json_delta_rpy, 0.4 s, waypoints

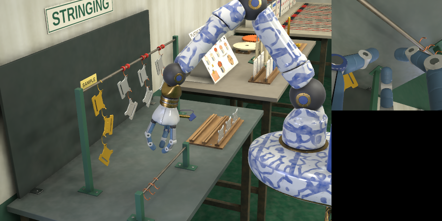R 488 216 158, 18 14 -97, -16 98 11, 26, tips 0 -21 146, 18 10 146, -18 10 147. Base. Camera -138 1449 855, 40 -83 -38, -90 -42 -4

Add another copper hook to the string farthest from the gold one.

{"arm": {"position": {"x": -43.6, "y": 45.8, "z": 0.0}, "rotation": {"roll": 20.8, "pitch": 8.2, "yaw": -20.5}, "thumb": {"thumb_x": 0.0, "thumb_y": 0.4, "thumb_z": -0.4}, "index": {"index_x": 0.2, "index_y": 0.1, "index_z": 0.1}, "middle": {"middle_x": 0.5, "middle_y": 0.1, "middle_z": -0.6}}, "base": {"forward": 0.0, "left": -0.1, "turn_left": 0.0}}
